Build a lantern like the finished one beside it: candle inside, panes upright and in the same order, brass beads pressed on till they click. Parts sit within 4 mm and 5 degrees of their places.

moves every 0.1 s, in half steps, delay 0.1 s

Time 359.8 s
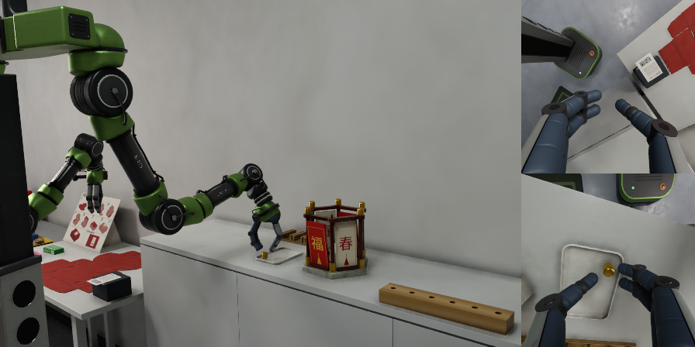C508 R501621642492600503409492540028t500477646i512522646m488522646e429578587 L350591683498600491493509599019t500519645i512482647m488482646e309586617

R497522499
hold
hold
hold
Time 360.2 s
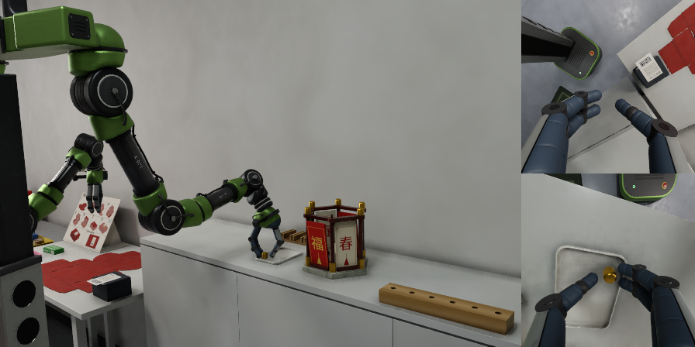C508 R501624642493600503409492540028t500477646i512522646m488522646e428578587 L350591683498600491493509599019t500519645i512482647m488482646e309586617

hold
Rt500505500i500495500m500495500
hold
Rt500505500i500495500
Rt500505500i500495500m500495500
Rt500505500i500495500m500495500
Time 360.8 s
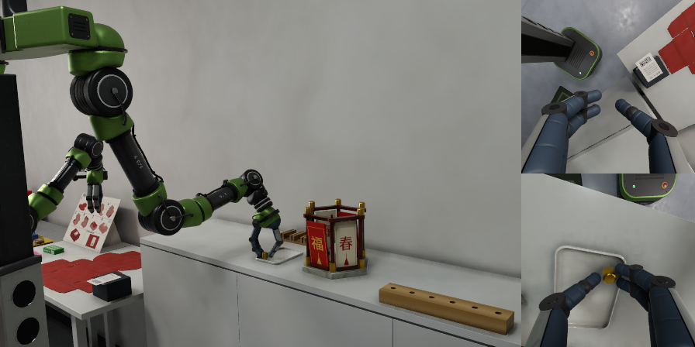C508 R501624642493600503409492540018t500482646i512517646m488518646e428578587 L350591683498600491493509599019t500519645i512482647m488482646e309586617

Rt500505500i500495500m500495500
Rt500501500i500499500m500495500
Rm500495500
Rt500505498i500496498m500498499
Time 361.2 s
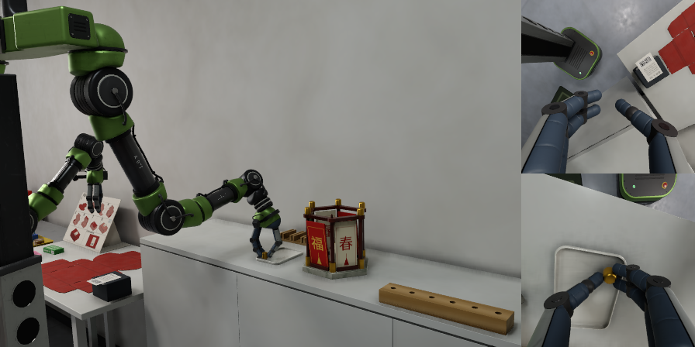C508 R501624642493600503409492540012t500485646i512515647m488513647e428578587 L350591683498600491493509599019t500519645i512482647m488482646e309586617

Rt500510496i500493497m500496498
Rt500511495i500492497m500495497
Rt500510496
Rt500509497
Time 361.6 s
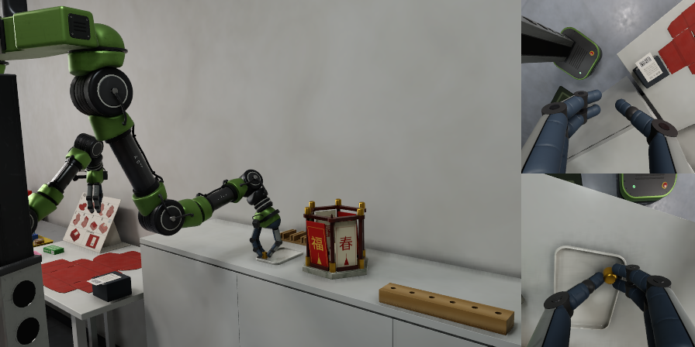C508 R501624642493600503409492540009t500487645i512514646m488513646e428578587 L350591683498600491493509599019t500519645i512482647m488482646e309586617

Rm500494498
R496490497
R497478499
R497462499t500509496i500491497m500493497
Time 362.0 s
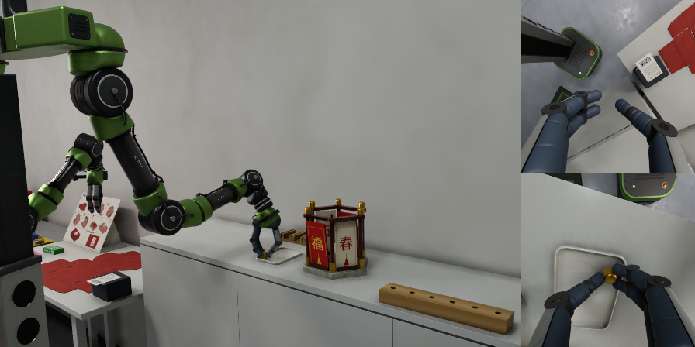C508 R501624642493600503409492540009t500487645i512514646m488513646e428578587 L350591683498600491493509599019t500519645i512482647m488482646e309586617

R499448498
R499448498t500510496
R499464498
hold
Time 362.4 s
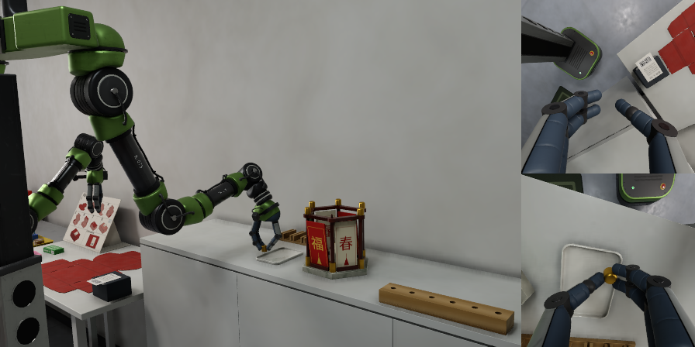C508 R501617642493600503409492540009t500487645i512514646m488512646e429578588 L350591683498600491493509599019t500519645i512482647m488482646e309586617

hold
hold
hold
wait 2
R506478484499504503500
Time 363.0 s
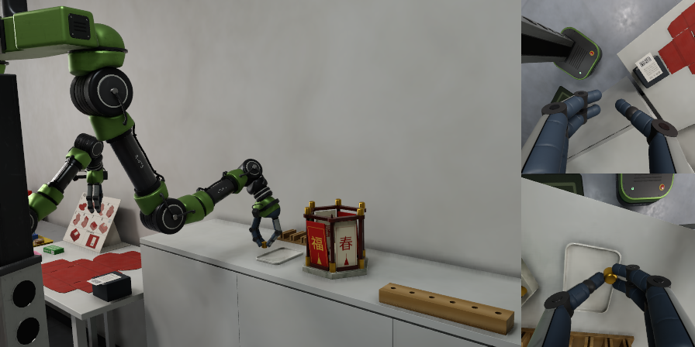C508 R501616642493600503409492540009t500487645i512514646m488512646e429578588 L350591683498600491493509599019t500519645i512482647m488482646e309586617

R514456469496508506500
R527426449495516509500
R535406434492518511500
R539390421491518509500
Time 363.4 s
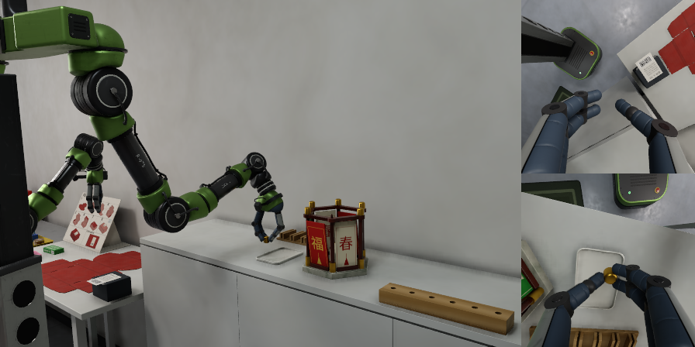C508 R504606636489599501412489546009t500487645i512514646m488512646e434576589 L350591683498600491493509599019t500519645i512482647m488482646e309586617

R540384414491514504500i500490497m500492497
R543384410492508497500t500511495i500489496m500491496
R546388407493504490500
R553394403496504487500
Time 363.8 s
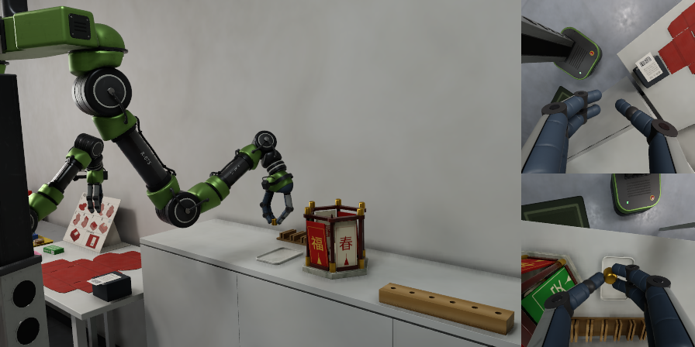C508 R512588622489599498415491552008t500488645i512514647m488512646e441573588 L350591683498600491493509599019t500519645i512482647m488482646e309586617

R562402403499508485500i500489496m500491497
R580414408503508488500
R596428414505508491500
R614442423505502496500
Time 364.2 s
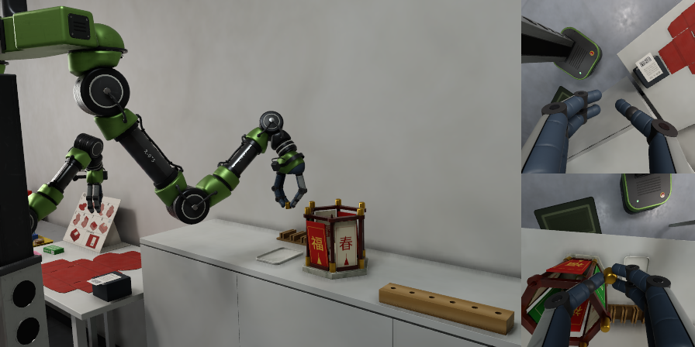C508 R524574607496600499417497555008t500488645i512514647m488512646e450569585 L350591683498600491493509599019t500519645i512482647m488482646e309586617

R623456434505494497500
R620472444505488502500
R606488453506486504500
R577508467507488505500
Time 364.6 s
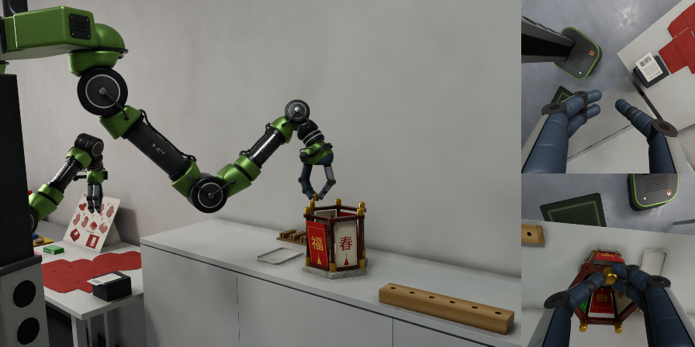C508 R544568597494600502415494552008t500488645i512514647m488512646e464560581 L350591683498600491493509599019t500519645i512482647m488482646e309586617

R549524478506490508500
R524538490
R509540496
R499532498
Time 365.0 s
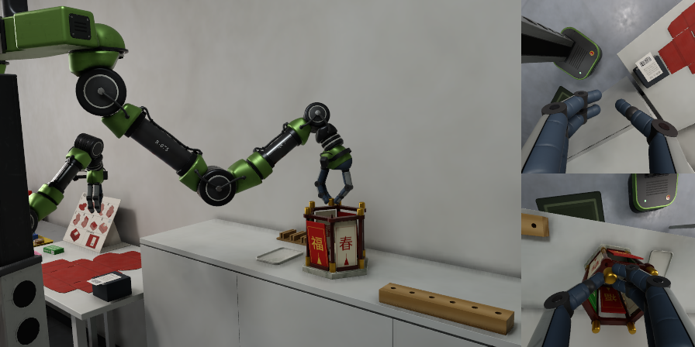C508 R551574594490599504413490548008t500488645i512514647m488512646e467557579 L350591683498600491493509599019t500519645i512482647m488482646e309586617

hold
hold
hold
hold
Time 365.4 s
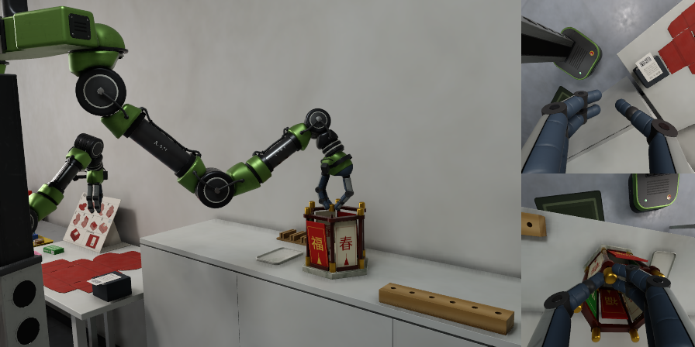C508 R551576594491599504413490548008t500488645i512514647m488512646e466558579 L350591683498600491493509599019t500519645i512482647m488482646e309586617

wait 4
R496496500
hold
hold
R495504498502498499500
R495510498
R495516498
R496518500
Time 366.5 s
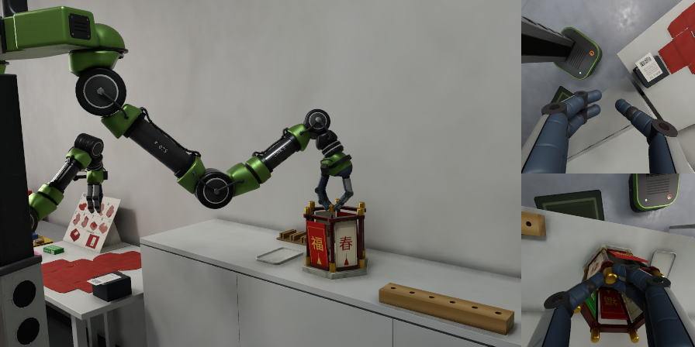C508 R550577594491599505412490547008t500488645i512514647m488512646e465559578 L350591683498600491493509599019t500519645i512482647m488482646e309586617

R496516500
R496514500
Rt500510496i500488495
R497504499
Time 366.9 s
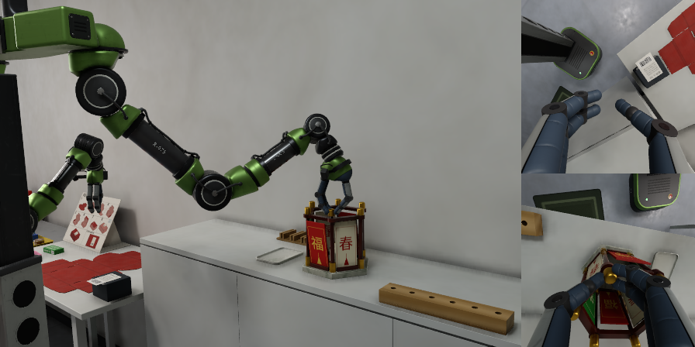C508 R550580594491599505412490547008t500488645i512514647m488512646e464560578 L350591683498600491493509599019t500519645i512482647m488482646e309586617

hold
hold
hold
Rt500508497i500491497m500493497
Rt500503499i500497499m500498499
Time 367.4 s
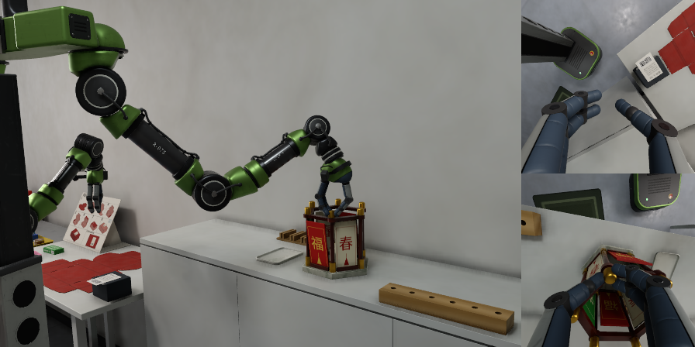C508 R550581594491599505412490547008t500487645i512513646m488512646e464560578 L350591683498600491493509599019t500519645i512482647m488482646e309586617

Rt500499500i500501500m500501500
Rt500498500i500502500m500502500
Rt500497500i500503500m500503500
Rt500496500i500504500m500504500
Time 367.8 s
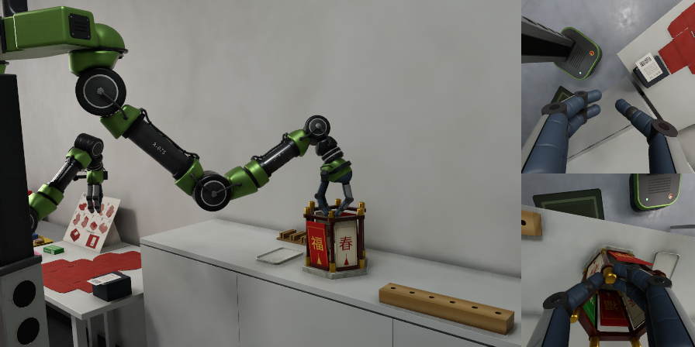C508 R550581594491599505412490547012t500485645i512515647m488513646e464560578 L350591683498600491493509599019t500519645i512482647m488482646e309586617

Rt500494500i500505500m500506500
hold
Ri500502500
hold
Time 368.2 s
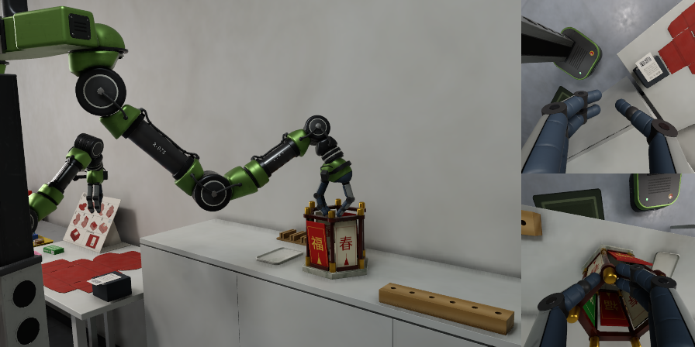C508 R550581594491599505412490547024t500479645i512520647m488520646e464560578 L350591683498600491493509599019t500519645i512482647m488482646e309586617

R495494498
R495482498498500496500
R493468499497500493500
R492466502492500484500
